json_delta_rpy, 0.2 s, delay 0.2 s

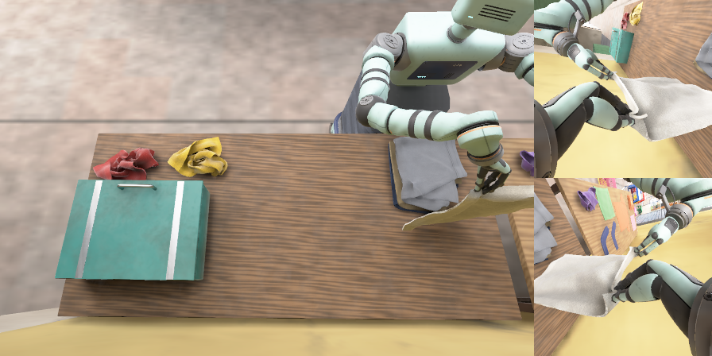R 623 -79 425, 50 0 -87, 2 100 2, 0, tips 12 33 106, 18 45 106, 5 46 107. L 621 82 426, 55 0 -84, -4 100 -3, 0, tips 13 -30 105, 18 -43 105, 4 -44 106. Base. Camera 848 -619 1135, -33 -1 -94, -1 100 -1

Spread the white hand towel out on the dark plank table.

{"right": {"position": {"x": -12.6, "y": 0.3, "z": 18.8}, "rotation": {"roll": 0.0, "pitch": -0.9, "yaw": 0.0}}, "left": {"position": {"x": -12.0, "y": -0.4, "z": 18.7}, "rotation": {"roll": -0.4, "pitch": -0.4, "yaw": 0.5}}}
